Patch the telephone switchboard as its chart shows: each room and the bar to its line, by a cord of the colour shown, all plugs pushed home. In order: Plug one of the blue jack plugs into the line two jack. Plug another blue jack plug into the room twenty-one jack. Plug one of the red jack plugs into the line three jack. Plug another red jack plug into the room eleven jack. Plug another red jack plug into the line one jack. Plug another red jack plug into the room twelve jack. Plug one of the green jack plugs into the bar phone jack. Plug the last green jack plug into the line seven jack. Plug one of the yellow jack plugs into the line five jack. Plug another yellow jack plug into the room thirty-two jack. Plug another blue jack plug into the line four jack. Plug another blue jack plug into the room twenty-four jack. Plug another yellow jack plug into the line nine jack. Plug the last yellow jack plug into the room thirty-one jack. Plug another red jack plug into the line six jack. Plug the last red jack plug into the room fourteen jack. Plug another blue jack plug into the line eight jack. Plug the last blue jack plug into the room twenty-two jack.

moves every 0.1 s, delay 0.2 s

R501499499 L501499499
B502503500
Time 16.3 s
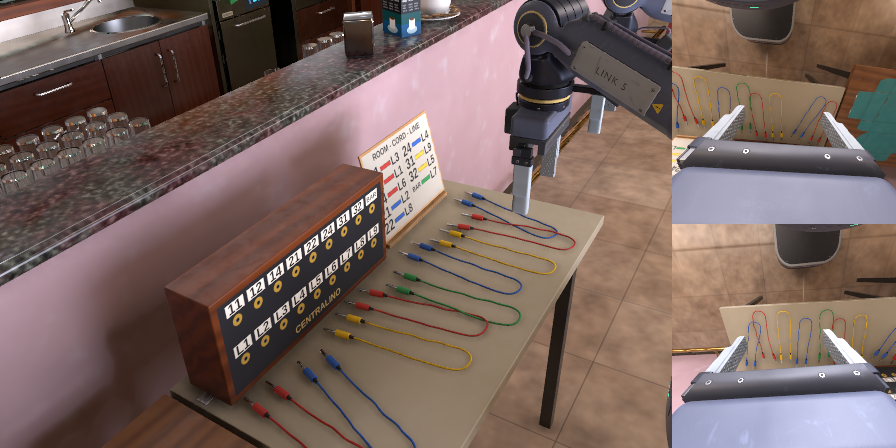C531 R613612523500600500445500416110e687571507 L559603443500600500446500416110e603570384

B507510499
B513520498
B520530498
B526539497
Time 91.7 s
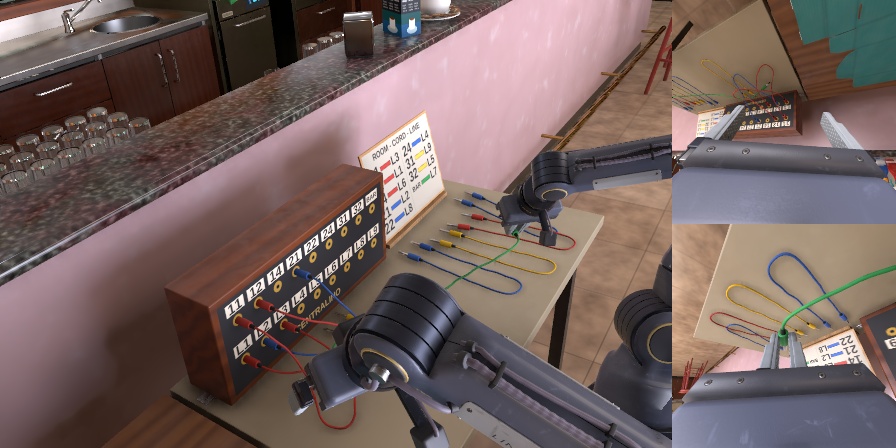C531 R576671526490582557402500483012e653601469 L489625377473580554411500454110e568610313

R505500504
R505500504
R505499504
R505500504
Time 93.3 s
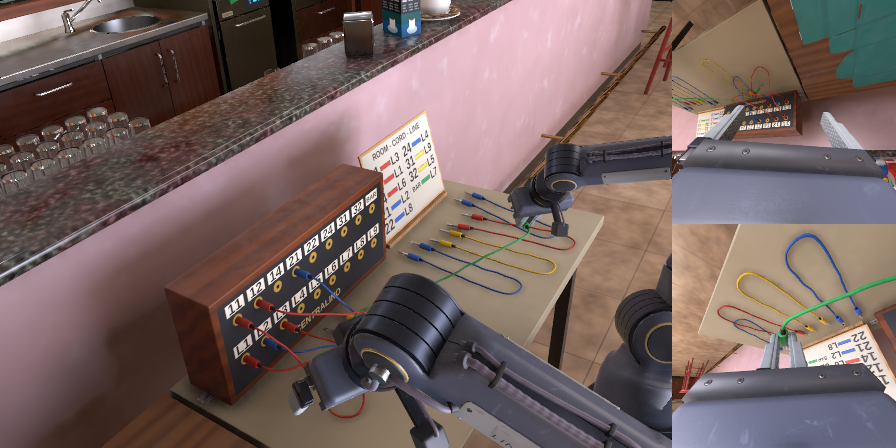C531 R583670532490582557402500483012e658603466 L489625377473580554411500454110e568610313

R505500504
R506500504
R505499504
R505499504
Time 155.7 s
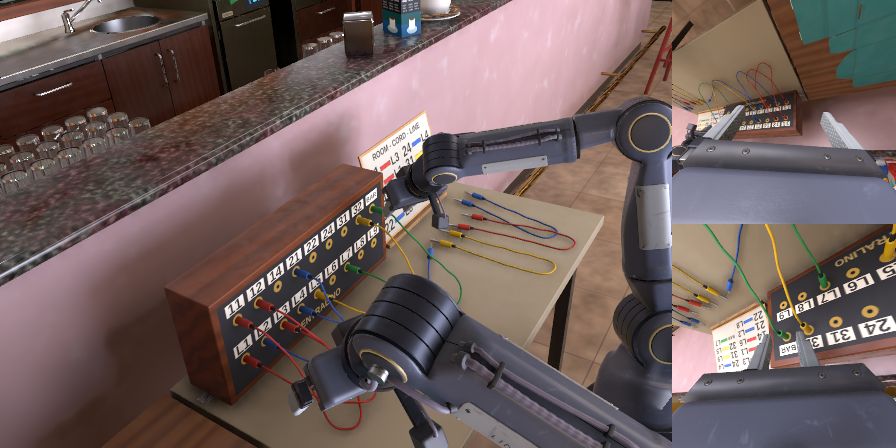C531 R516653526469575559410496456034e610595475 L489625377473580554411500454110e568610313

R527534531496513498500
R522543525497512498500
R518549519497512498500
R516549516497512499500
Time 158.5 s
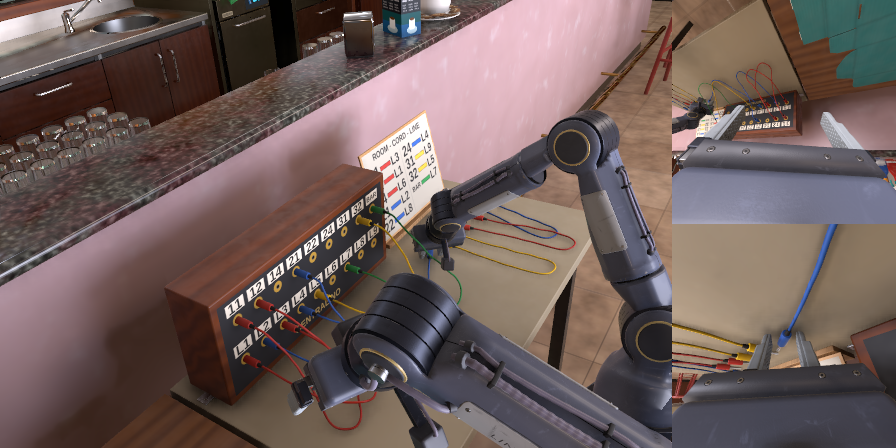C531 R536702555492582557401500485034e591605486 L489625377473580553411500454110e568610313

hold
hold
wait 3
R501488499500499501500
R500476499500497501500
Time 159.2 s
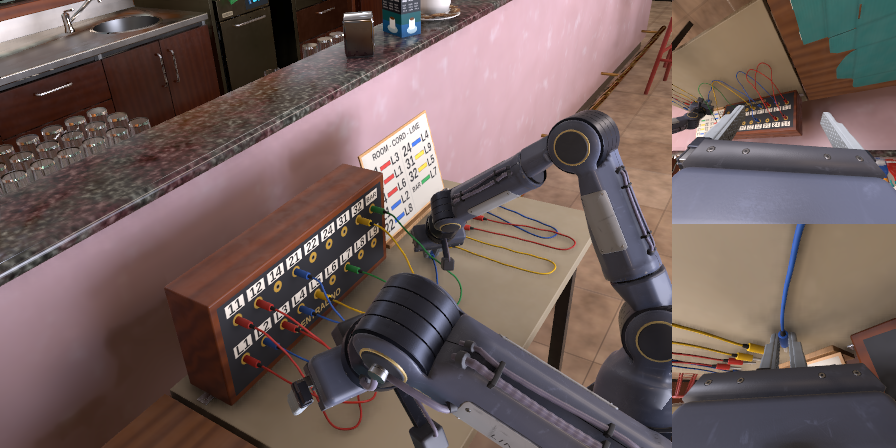C531 R536702555492582557401500485012e591605486 L489625377473580553411500454110e568610313

R497462496500493500500
R493453492500491499500
R488446487500488500500
R486446483500486500500
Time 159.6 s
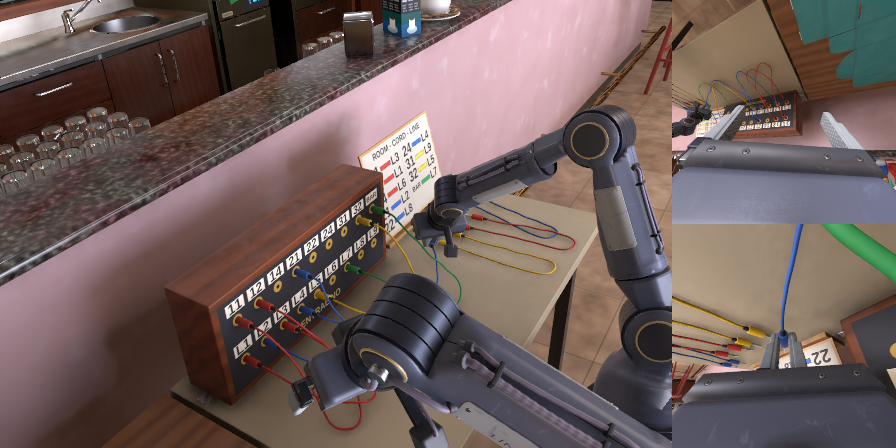C531 R535691553488582556402500478012e597602485 L489625377473580553411500454110e568610313

R486447483500486500500
R484448481500486500500
R480452476500485500500
R474458469500484500500
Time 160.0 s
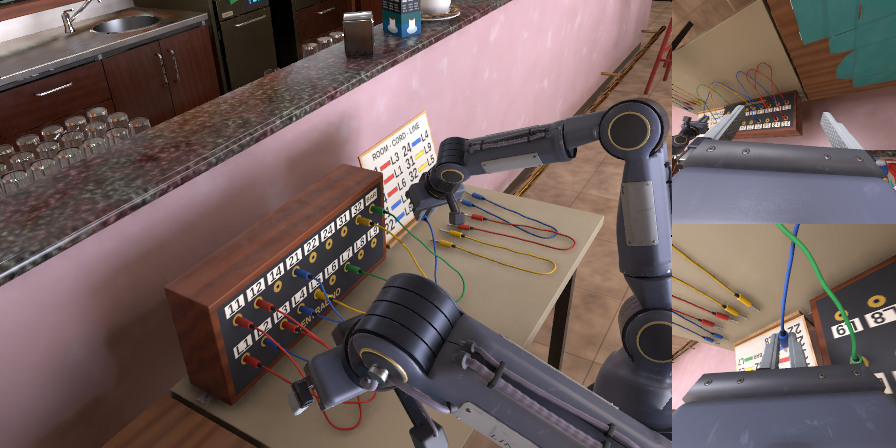C531 R530669547477582553408500460012e608598481 L489625377473580553411500454110e568610313

R469471463500484501500
R465483458500484501500
R464494456500485500500
R463498455500485500500
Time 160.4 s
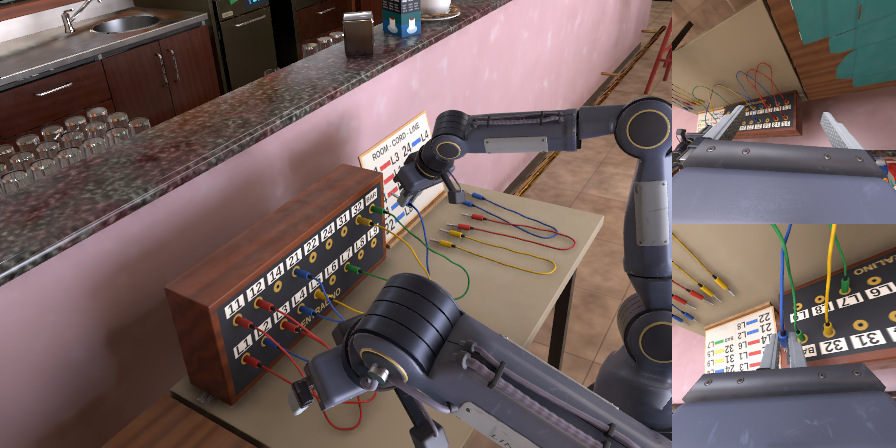C531 R519654532466582546420500440012e612597479 L489625377473580553411500454110e568610313

R462503453500486500500
R463508455500487500500
R467515463500489500500
R471519471499491501500
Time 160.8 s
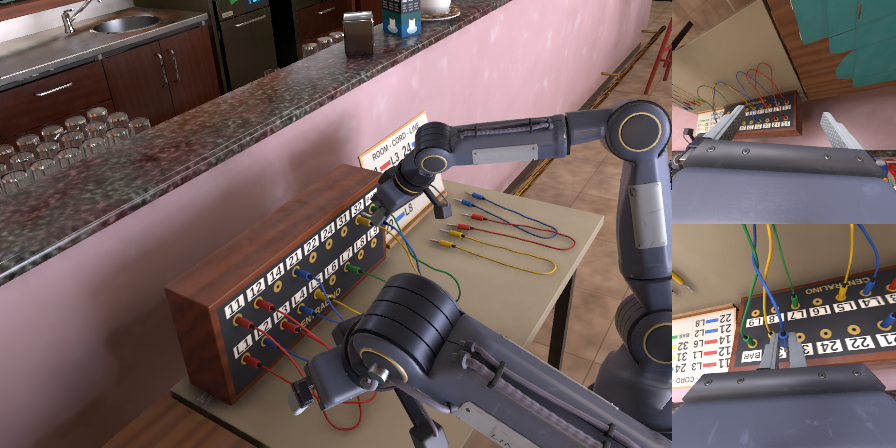C531 R503654513457582538434500425012e606597478 L489625377473580553411500454110e568610313

R477518485499495501500
R482512496500498501500
R490506501500499500500
hold
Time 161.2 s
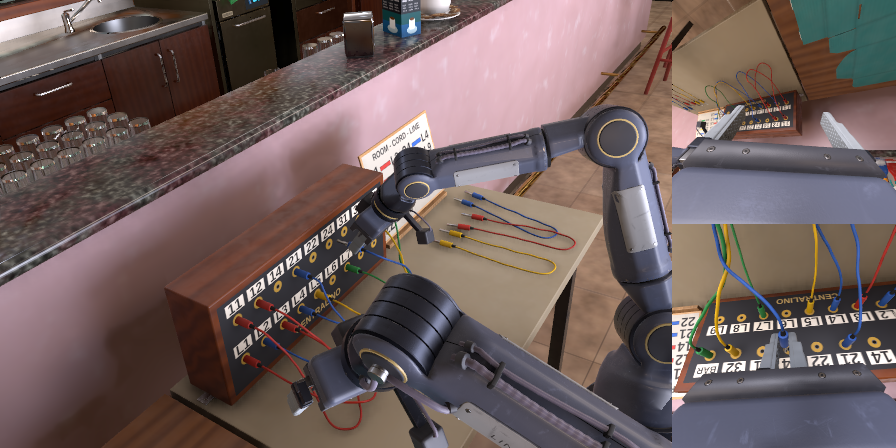C531 R492661503453582533442500419012e597598477 L489625377473580553411500454110e568610313

hold
hold
hold
R501499501
R500500501
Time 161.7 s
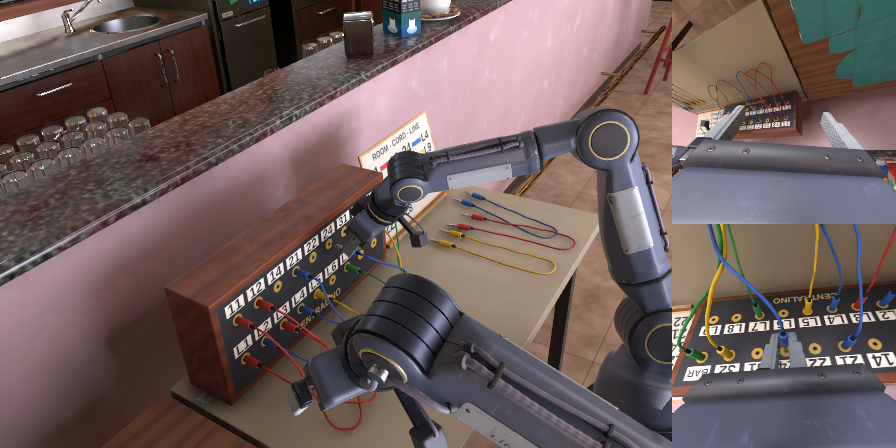C531 R490662503453582533443500418012e595599478 L489625377473580554411500454110e568610313

R499501502
R498501503
R497500504
R496499503
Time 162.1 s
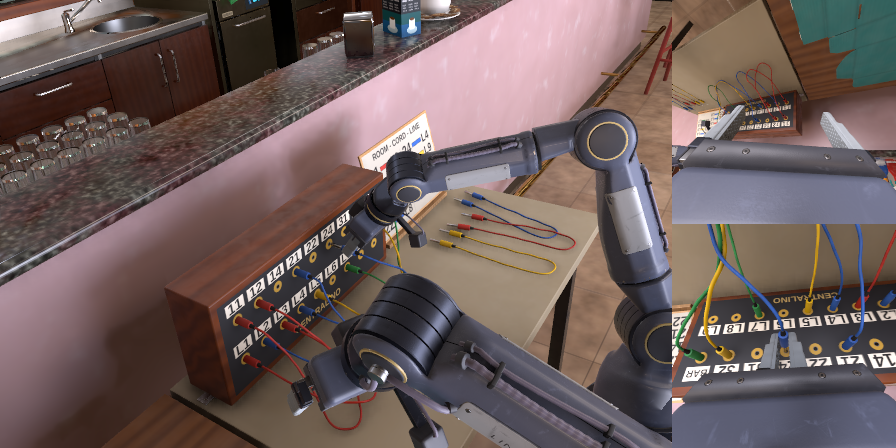C531 R490663504453582533443500418012e594600478 L489625377473580554411500454110e568610313

R496499503
R496499504
R496498504
R497499504
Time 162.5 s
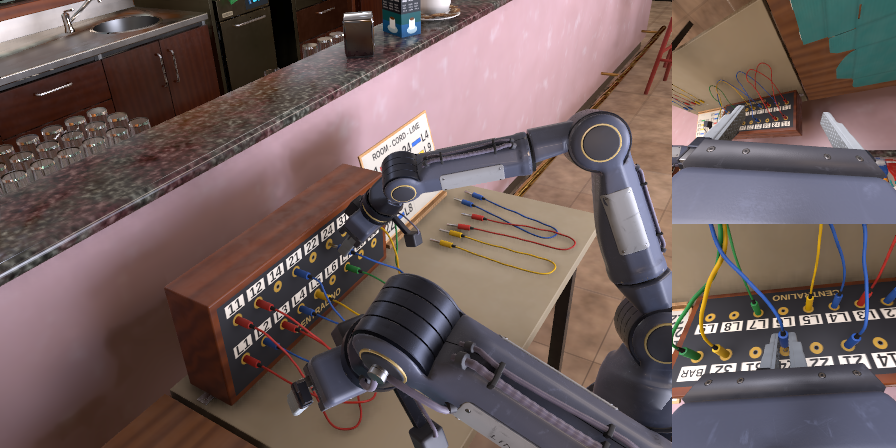C531 R488663505453582533443500418012e592600478 L489625377473580554411500454110e568610313

R496498504
R495498505
R495499506
R496499505
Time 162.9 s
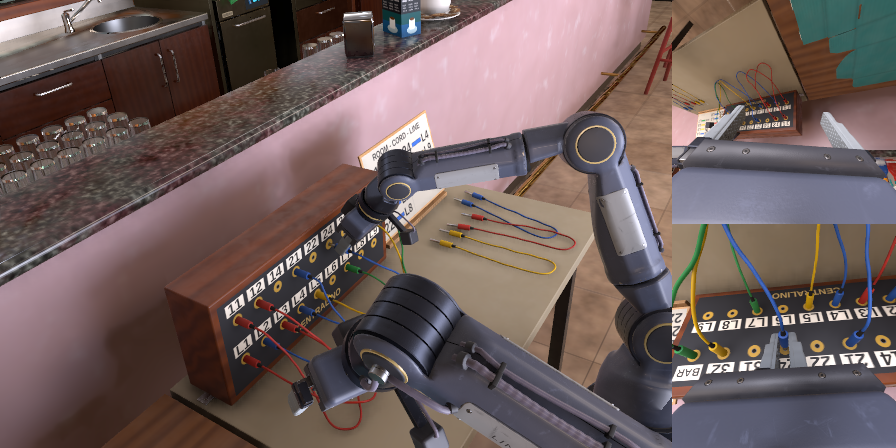C531 R486663506454583532443500418012e590601479 L489625377473580554411500454110e568610313

R494499506
R493499507
R492499508
R492499508
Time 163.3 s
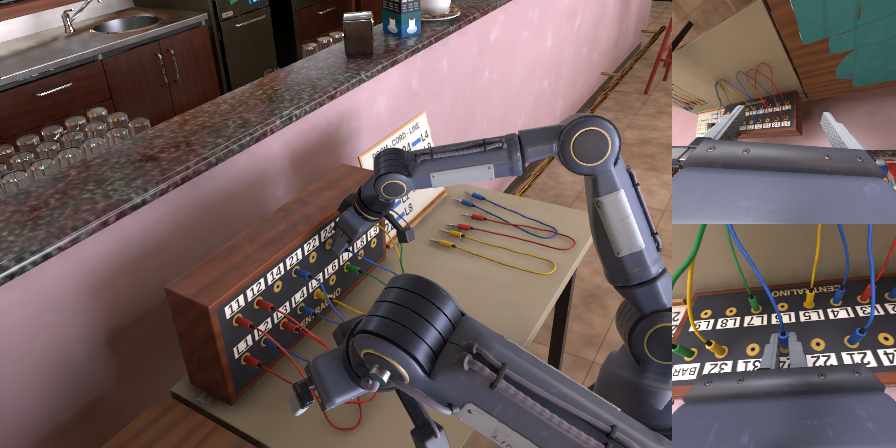C531 R485663507454583532443500418012e588602479 L489625377473580554411500454110e568610313

R493499507
R494499506
hold
hold
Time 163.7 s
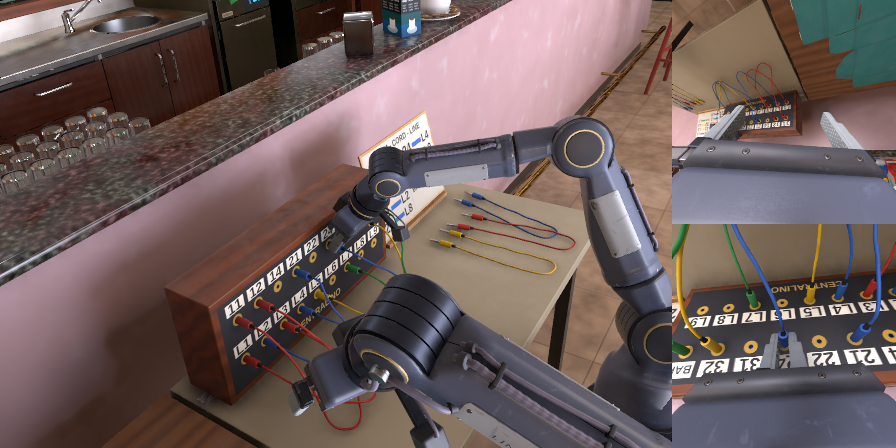C531 R483663508454583532443500418012e586603480 L489625377473580554411500454110e568610313

hold
R499499503
R500499502501500502514
R501499501
hold
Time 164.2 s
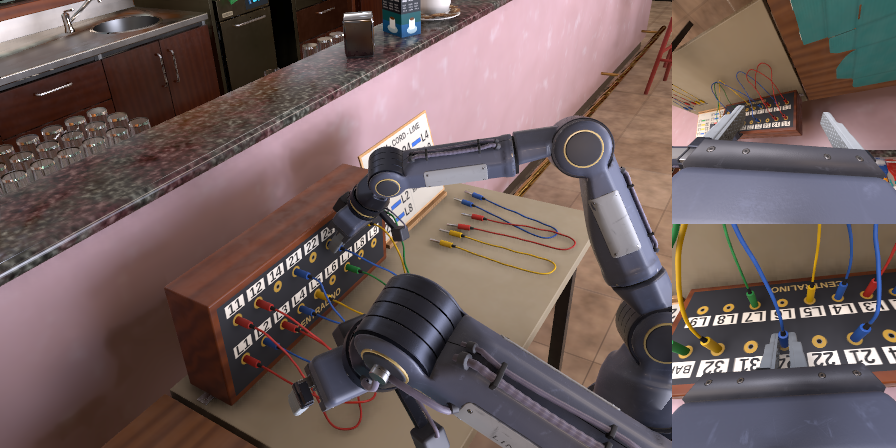C531 R483663508454583532443500418012e586603480 L489625377473580554411500454110e568610313

R501500500501500501500
hold
hold
hold
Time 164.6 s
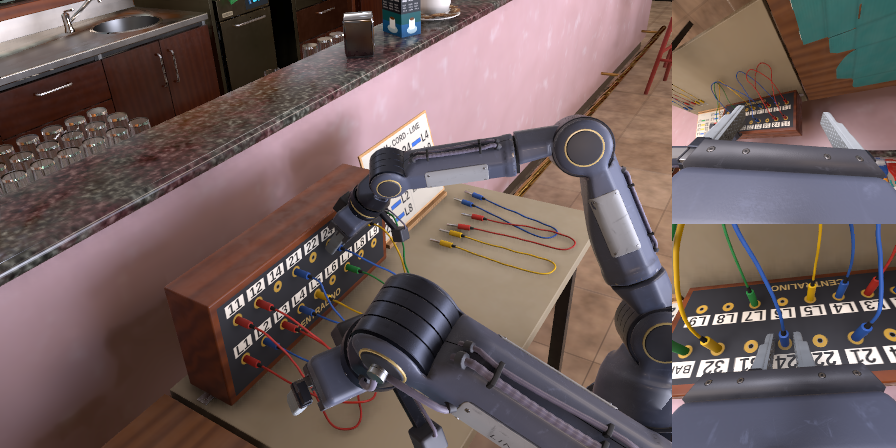C531 R483663509453582532443500418026e587603480 L489625377473580553411500454110e568610313

R507491495e508497501
R515483490
R525478486
R532479486501500501500
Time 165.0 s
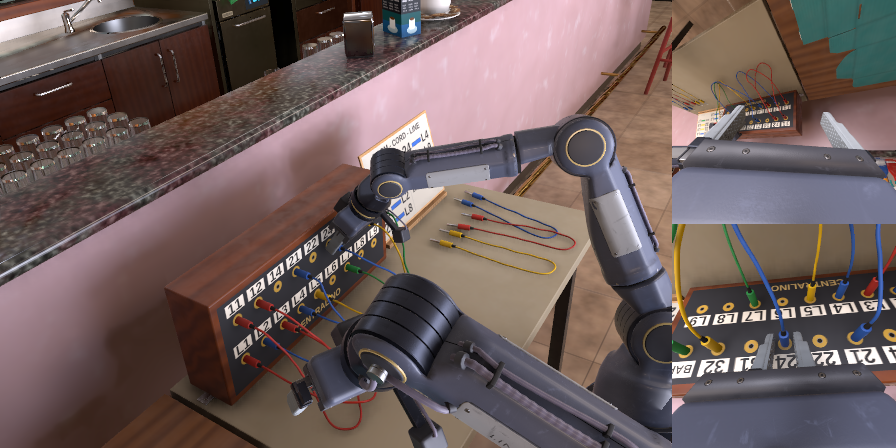C531 R483662508453582533443500418026e588602480 L489625377473580553411500454110e568610313

R539485503502500503500
R542493525502501503500
R543498539502501503500
R541499543503500503500
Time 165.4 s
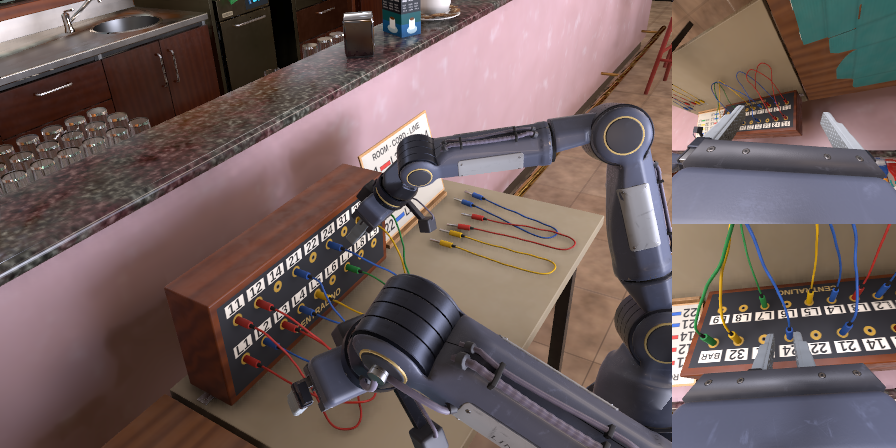C531 R496654505451580534443500418026e602597478 L489625377473580554411501454110e568610313

R540500544503500503500
R538500543503501503500
R539504544503501504500
R539509542503500504500
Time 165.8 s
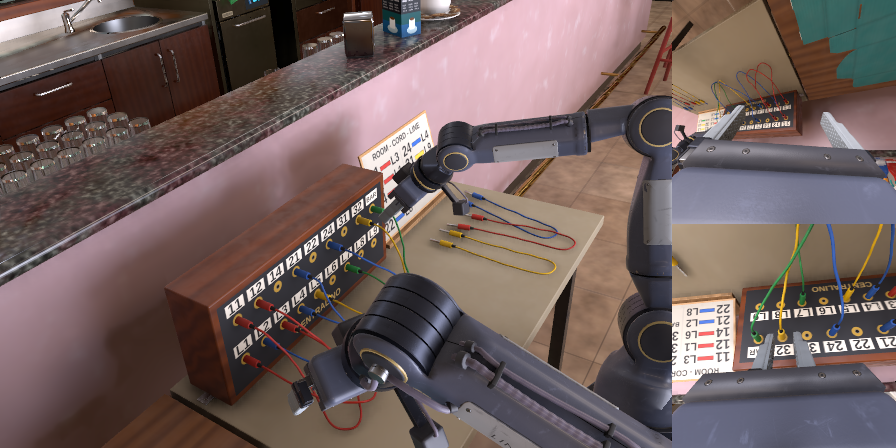C531 R512654522447577537442500418026e617596479 L489625377473580554411500454110e568610313

R539518539502500503500
R536527534502501503500
R534535531503501504500
R531538527503500504500
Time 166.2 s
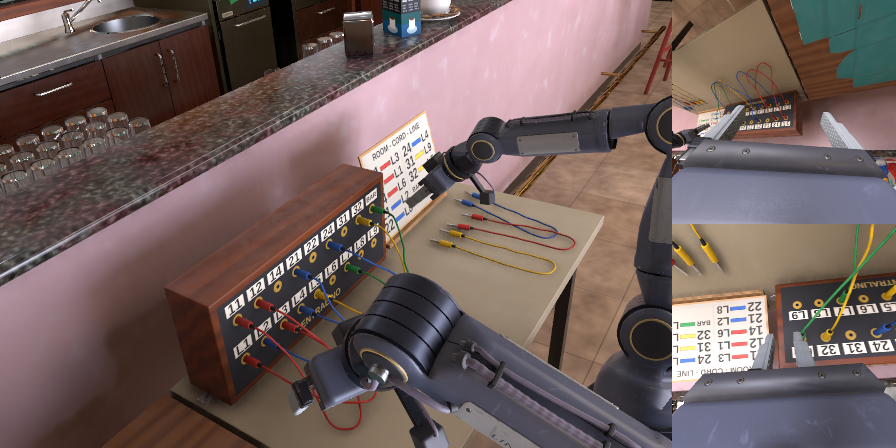C531 R527658540444572540442500418026e625596478 L489625377473580554411500454110e568610313

R529539525503500503500
R528539524503500503500
R525537520
R523536518502500502500e508513524
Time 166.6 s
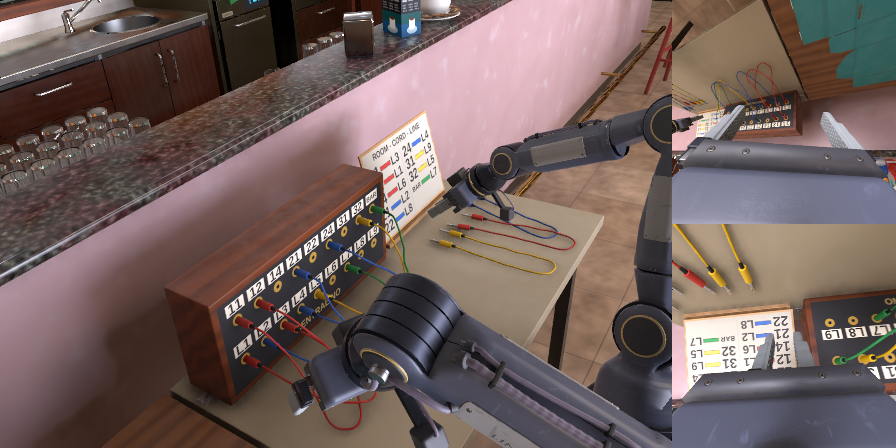C531 R540673553440568543441499419026e626598481 L489625377473580554411500454110e568610313

R517533514502500502500
R511529509
R505520503
R502510500
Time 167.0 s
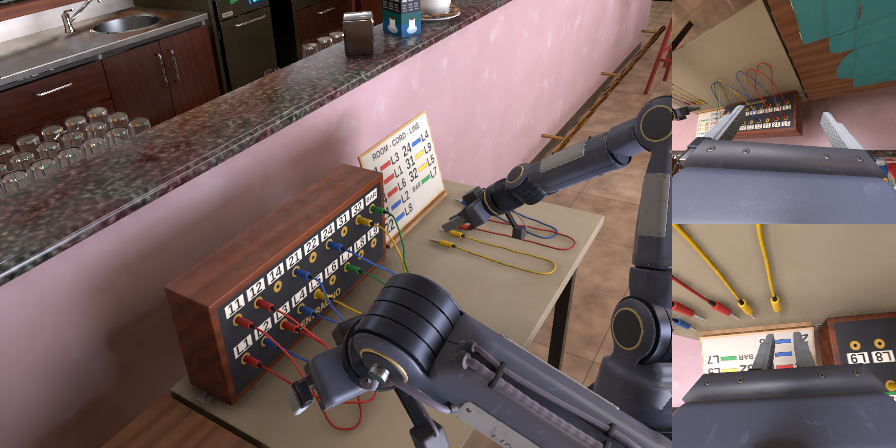C531 R548688561438565545441500419026e629603491 L489625377473580554411500454110e568610313

hold
hold
hold
hold
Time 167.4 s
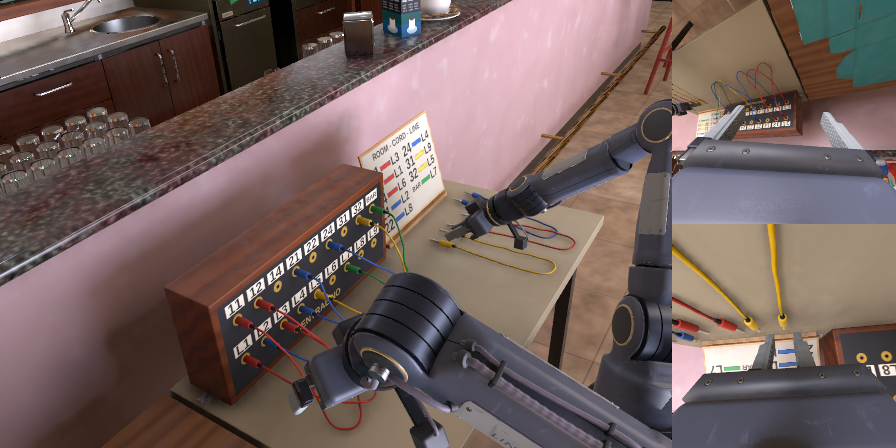C531 R549694562438564545441500419026e632607496 L489625377473580553411500454110e568610313

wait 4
R498505501501501500500
R496510502
R497513502500501500500
R498511502
R498511501
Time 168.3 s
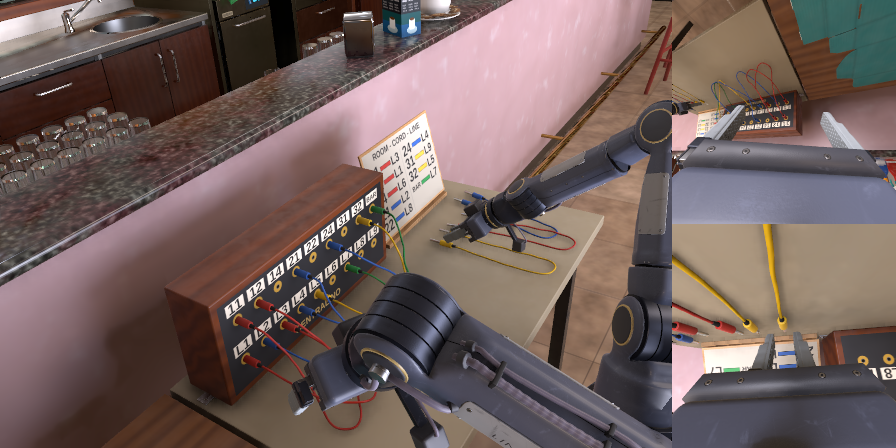C531 R548696562438564546441500419026e633609499 L489625377473580553411500454110e568610313

R499510501
R500506500
hold
hold
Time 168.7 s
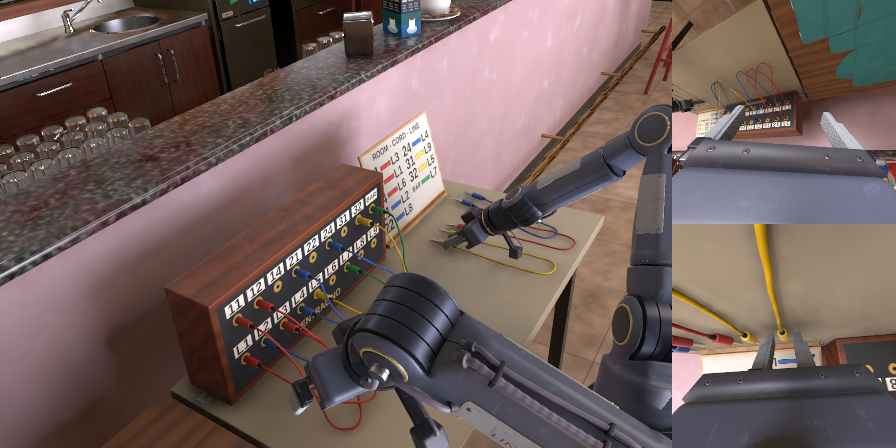C531 R548701563439564546440500420026e633613503 L489625377473580553411500454110e568610313

R500499499500500500474
hold
hold
hold
hold
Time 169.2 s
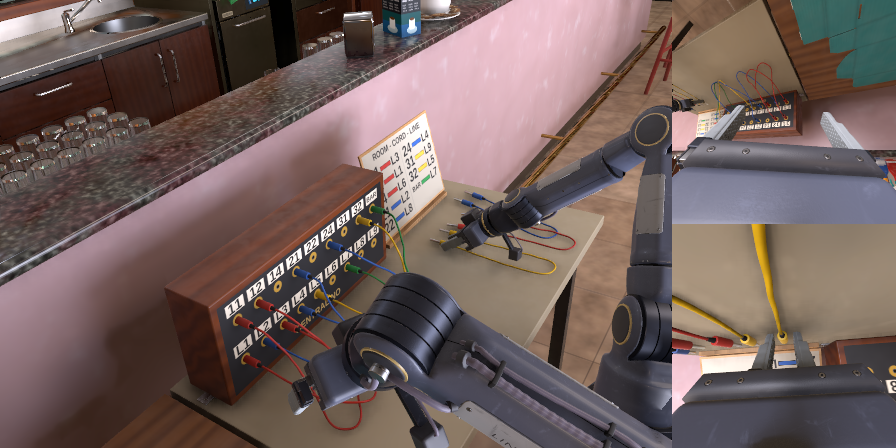C531 R547701563438564546440500420019e633613504 L489625377473580553411500454110e568610313

hold
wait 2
R500490500
R498480498
R491472492
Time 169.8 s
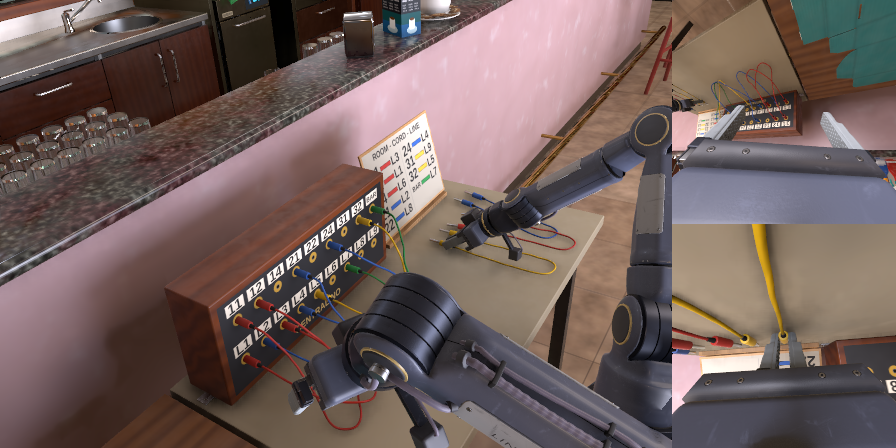C531 R547701563439564546440500420011e633613504 L489625378473580553411500454110e568610313

R484471487
R479473483
R475478480500499500500
R472483479
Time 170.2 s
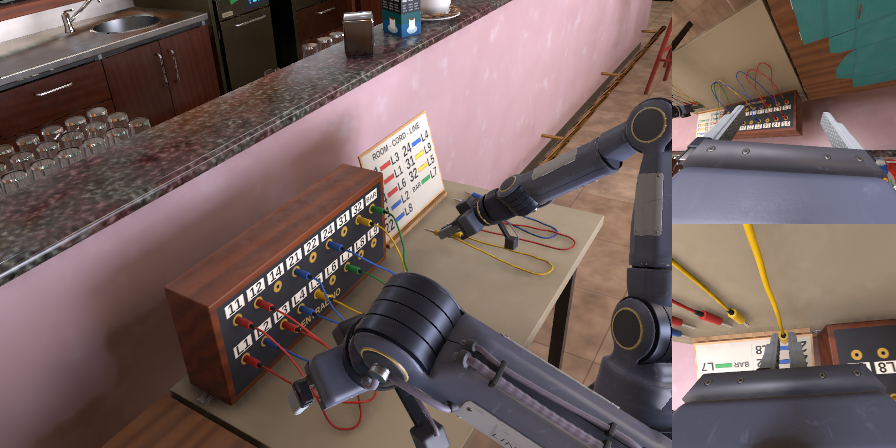C531 R543690559438564546440500420011e627605495 L489625377473580553411500454110e568610313

R472485479500499500500
R473485480e481492483
R471484478500499500500
R469483477
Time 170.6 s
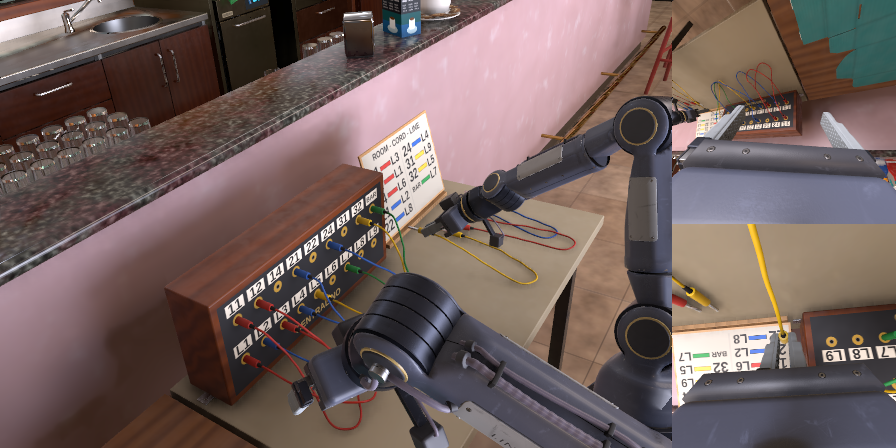C531 R532684550438564545441500419011e617599485 L489625377473580553411500454110e568610313

R472491478
R479502483
R486512489
R492516494
